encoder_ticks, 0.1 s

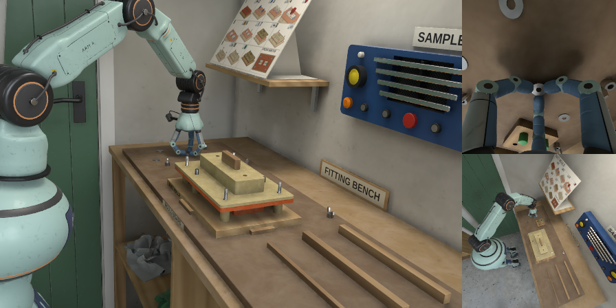R joints -31 48 79 -5 47 34, 498 310 22, 0 0 -100, 100 1 0, 18, tips 0 -18 132, 15 8 132, -14 8 132. Torso joints 291. Base. Camera -24 -1071 475, 43 86 -29, 90 -43 6
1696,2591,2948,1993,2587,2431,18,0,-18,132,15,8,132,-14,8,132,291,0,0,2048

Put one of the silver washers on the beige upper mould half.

1702,2557,2960,1996,2608,2425,2,0,-16,131,9,5,129,-9,5,129,291,0,0,2048
